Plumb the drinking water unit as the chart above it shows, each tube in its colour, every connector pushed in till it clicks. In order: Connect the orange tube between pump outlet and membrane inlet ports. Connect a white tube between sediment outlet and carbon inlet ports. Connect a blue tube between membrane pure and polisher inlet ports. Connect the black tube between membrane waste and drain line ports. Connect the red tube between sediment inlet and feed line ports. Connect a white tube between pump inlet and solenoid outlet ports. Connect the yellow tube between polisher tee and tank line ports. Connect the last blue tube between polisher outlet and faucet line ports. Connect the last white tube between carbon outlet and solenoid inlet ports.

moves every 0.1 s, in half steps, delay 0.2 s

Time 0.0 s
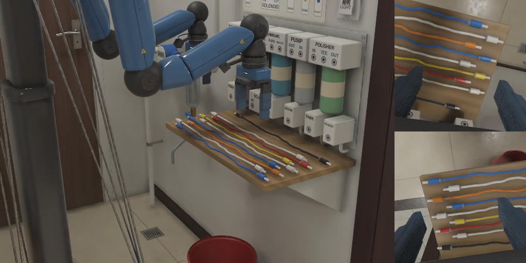C519 R535601574500600500449500586094e464567547 L499601671500600500449500586094e427563645

hold
B503497499
B510489496
B518480493
B524473492
B524472491
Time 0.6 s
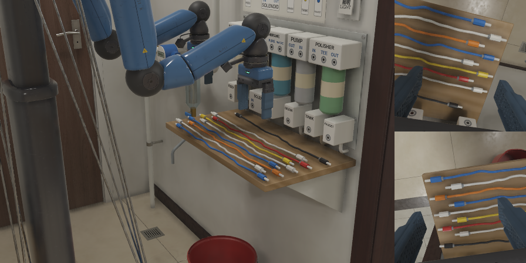C519 R538600572501600500449501586094e466567546 L503601670501600500449501586094e429563645

B520477492
B512487495
hold
hold
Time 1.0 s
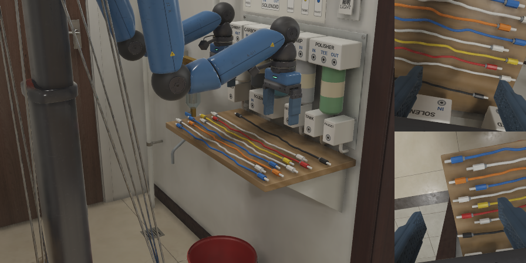C519 R554602563499600500452499587094e480567540 L522601662499600500451499587094e445563640

hold
hold
hold
L512502495
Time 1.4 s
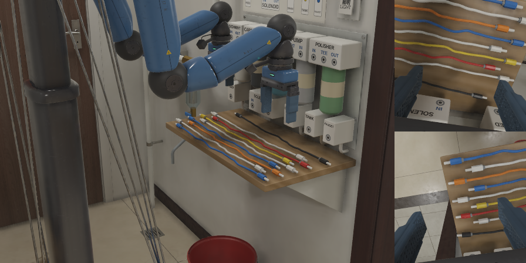C519 R551600565500600500451500587094e481567539 L519601663500600500451500587094e446563639

hold
hold
hold
hold
